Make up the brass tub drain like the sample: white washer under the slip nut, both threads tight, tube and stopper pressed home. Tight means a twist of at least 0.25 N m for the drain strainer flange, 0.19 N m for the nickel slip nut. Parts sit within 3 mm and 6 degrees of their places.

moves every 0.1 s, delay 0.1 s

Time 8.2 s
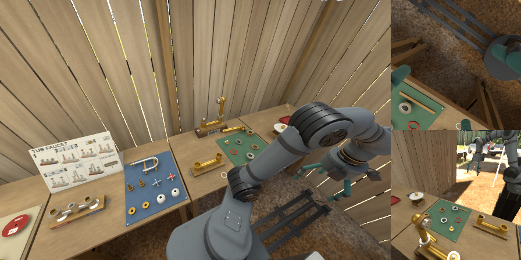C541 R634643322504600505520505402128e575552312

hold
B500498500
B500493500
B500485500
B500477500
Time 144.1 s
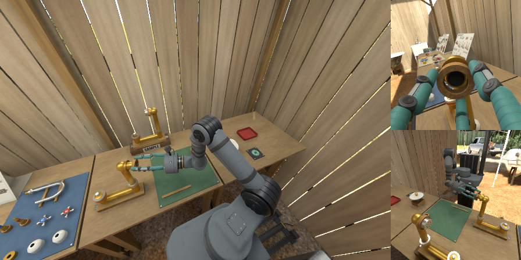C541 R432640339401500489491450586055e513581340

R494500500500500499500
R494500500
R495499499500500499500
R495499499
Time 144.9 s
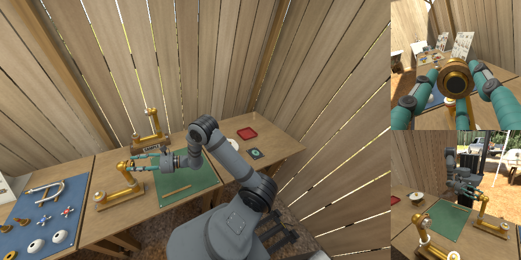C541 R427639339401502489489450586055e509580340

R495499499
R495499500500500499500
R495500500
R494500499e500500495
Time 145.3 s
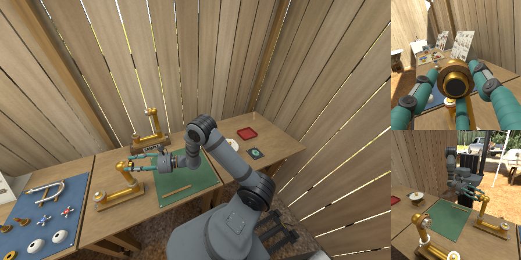C541 R425639338401503489489450586055e508579339

R494500499e499501496
R495500499
R493500499500500500500
R499501500
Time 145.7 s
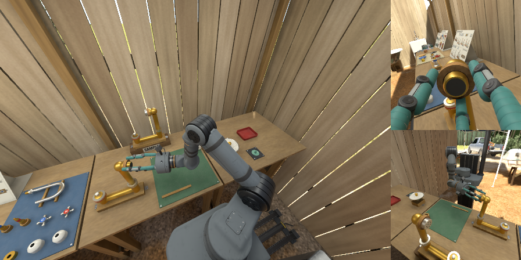C541 R423639338401504489489450586055e507579338

hold
hold
hold
R498500499
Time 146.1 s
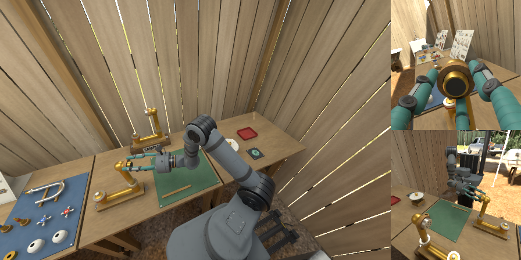C541 R423639338401504490489450586055e507579338

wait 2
R501501499
R504501499
hold
R501501501500500500515
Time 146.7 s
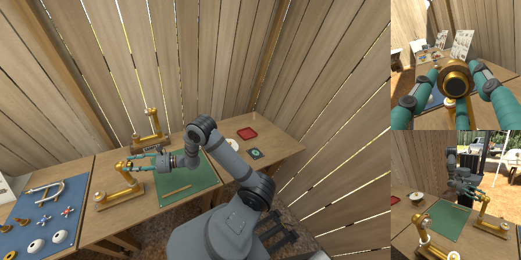C541 R424639338401504489489450586055e508579338

R500500501
hold
hold
R501500500
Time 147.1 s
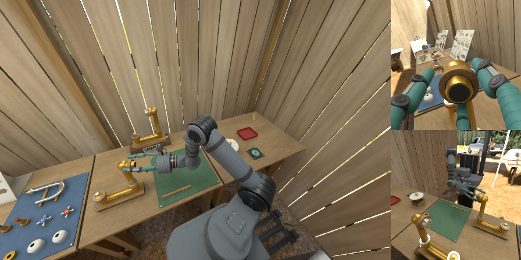C541 R424639338401504489489450586070e508579338

R508500501
R518500503
R532501508501500498500
R544502514503499494492
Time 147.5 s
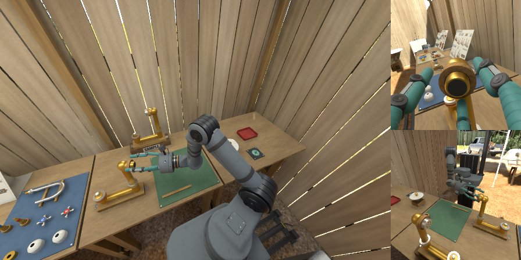C541 R428639339401504490489450586070e511579339

R547502524505499491500
R543503533506499488500
R539506537508498485500
R536508539509497483500
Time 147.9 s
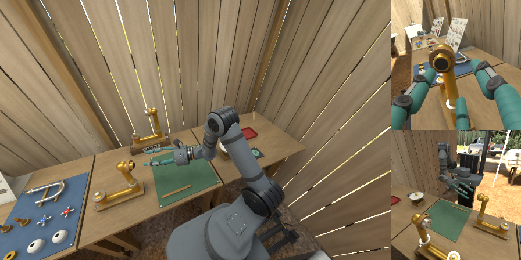C541 R447640349402517490482446582062e528571343

R535509540509497481500
R534511540510497480500
R533513540511496479500
R532514540510496478500
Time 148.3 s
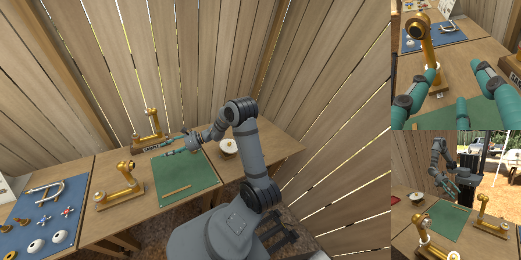C541 R463644366411544489463442573062e541563344

R532516540510495477500
R532518540510494477500
R531520540510494477500
R531522540509493477500
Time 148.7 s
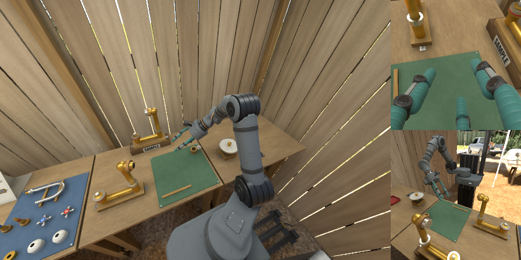C541 R477651384431572491439448560062e541561347

R531524539508493477500
R531526539507492477500
R530529538507492478500
R529532537506492479500e482523525
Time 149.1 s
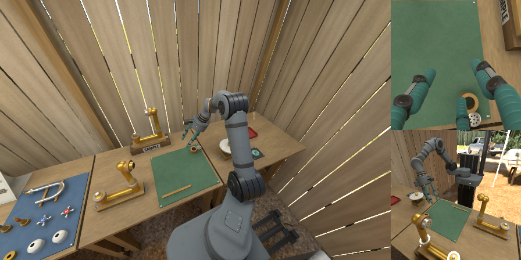C541 R491661401459591494418466545062e535565356

R528536535505493480500e482528527
R527539534504493481500
R522539529504494485500
R516538522503496489500
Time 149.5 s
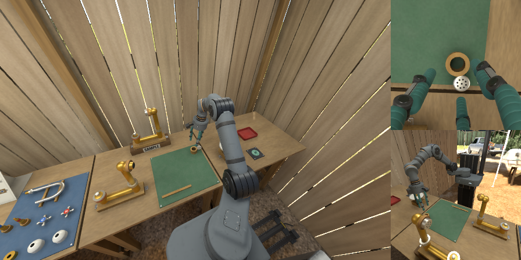C541 R504676417487599497406489533062e527577368

R510530513502497492500
R504519506502498495500
R501509502
R500503500
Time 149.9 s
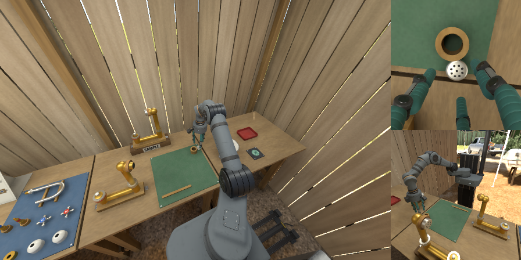C541 R509689423499600499404500529062e523587374

hold
hold
R499511500
R498522501
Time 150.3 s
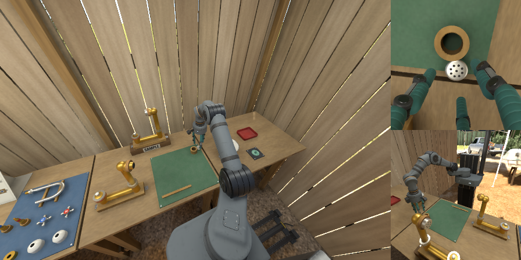C541 R509690424500600500404500528062e523587374

R499525501
R500522501
R500514500500500500500
R499507500
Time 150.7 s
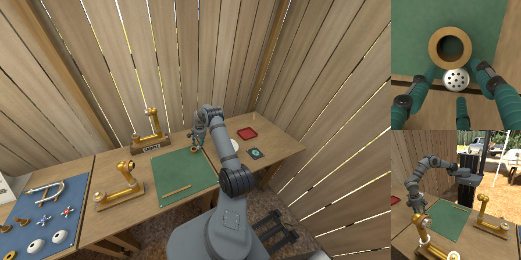C541 R509700424500600500404500528062e522593377

hold
R500501500
hold
R500500500500500500468
hold
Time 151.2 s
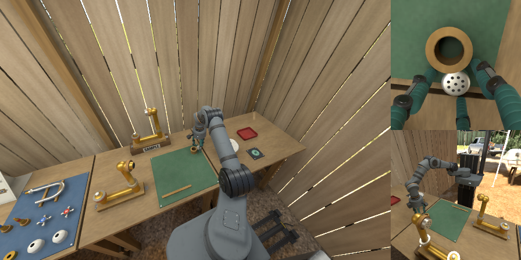C541 R509702424500600500404500528062e522594377

hold
hold
hold
hold
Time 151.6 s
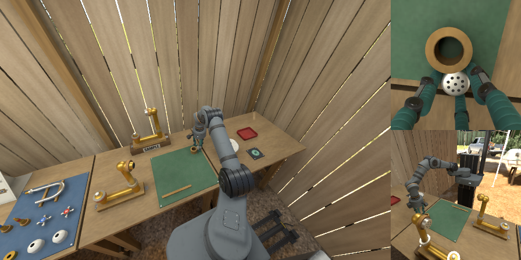C541 R508701424500600500404500528042e522594377

hold
hold
hold
hold
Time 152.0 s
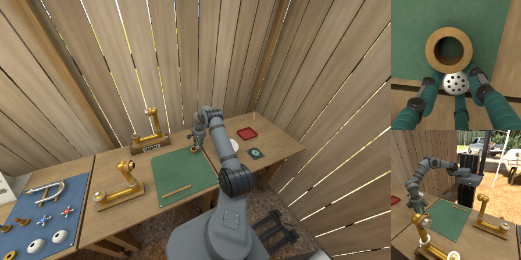C541 R508701424500600500404500528041e522594377

R500489500
R500476499
R496460494499502504500
R490449487499505509500
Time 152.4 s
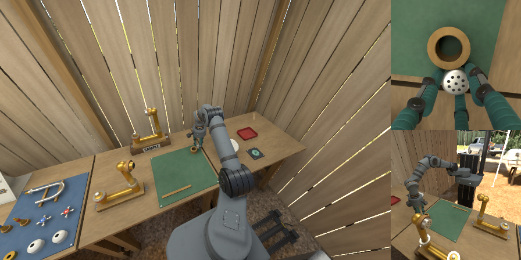C541 R508696424500600500404500528041e522591376

R483447478498508513500
R478451469496510517500
R473457464494511521500e525472472
R471462462492511523500
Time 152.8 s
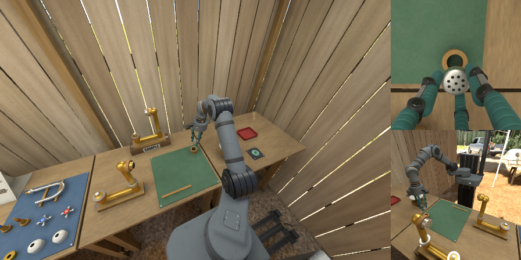C541 R502675415482598499410483539041e529574365

R470467460491512524500
R468471458490512525500
R467474457489512526500
R468476458488511526500
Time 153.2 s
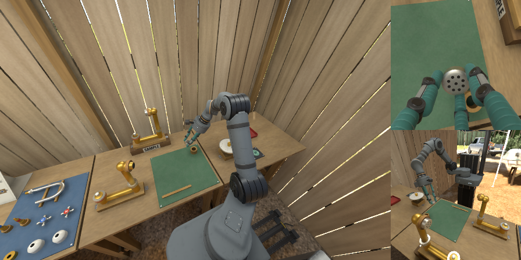C541 R489660397449586495428461558041e539565353

R468479458486510526500
R468481458485509526500
R467484458485508525500
R467486457485507524500
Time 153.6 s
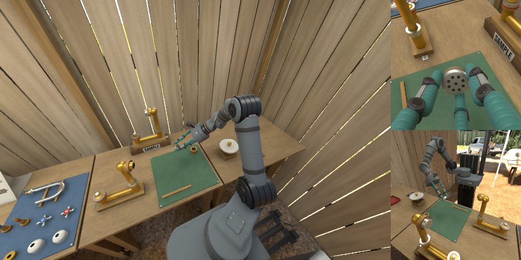C541 R475651377420559491456453577041e544563347

R467488457485505523500e488519505
R466490457486504521500e479526506
R465492456486503520500
R464495457487502518500
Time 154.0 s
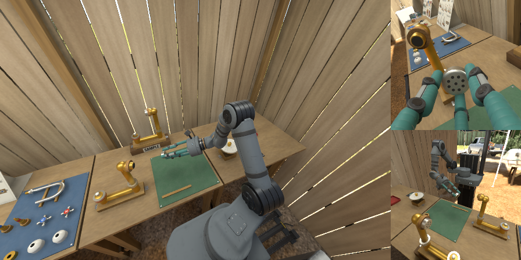C541 R460645358404527489479461589041e538570348

R464497462490501514500
R467498469492500511500
R475499480495499507500
R484500490498500504500
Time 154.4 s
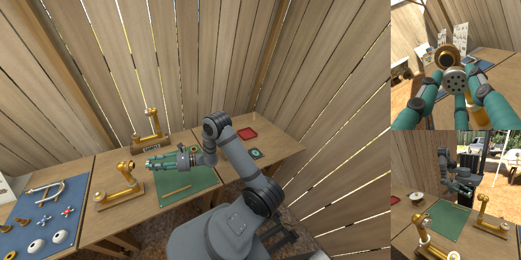C541 R445643341401504489489472595041e521582347

R493500496499500502500
hold
R500500500
hold
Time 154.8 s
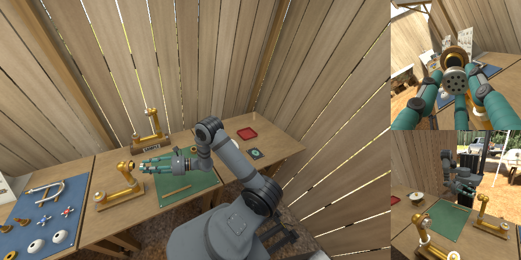C541 R440643339401500489490474596041e515585345

hold
R498499500
R496498500
R495497500500501500500
R496497500
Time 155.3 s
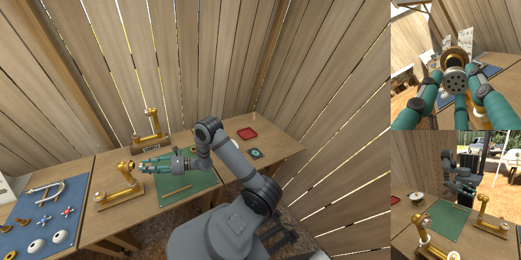C541 R439643339401500489489474596041e515584345

R496497500500501500500
R495497500
R495498499500501499500
R495498500
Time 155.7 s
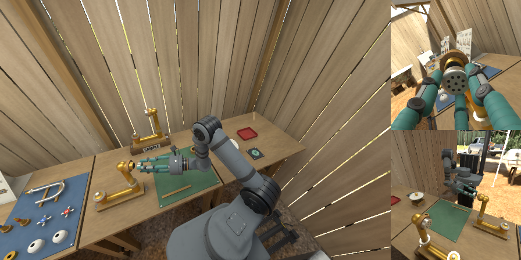C541 R437642339400500490491474596041e513583344

R496497500500501500500
R496497500
R495497499
R495498499500501500500
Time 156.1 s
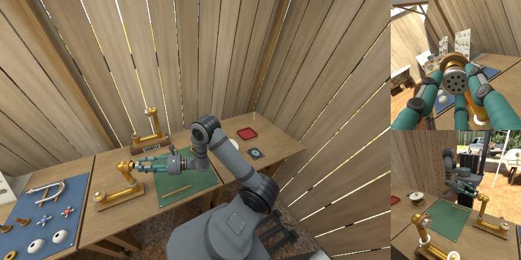C541 R436641339400501492492474596041e512582342

R495498500
R495498500
R495499500
R495500500
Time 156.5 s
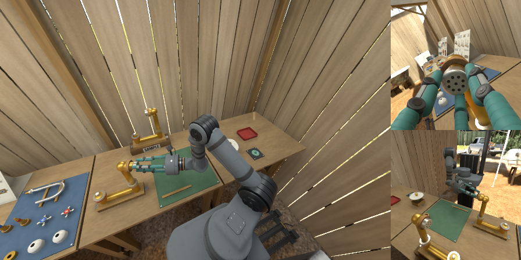C541 R433640338400501493493474596041e510581341

R495500500500500499500
R495499500500500498500
R495498500500500498500
R495498500500500498500
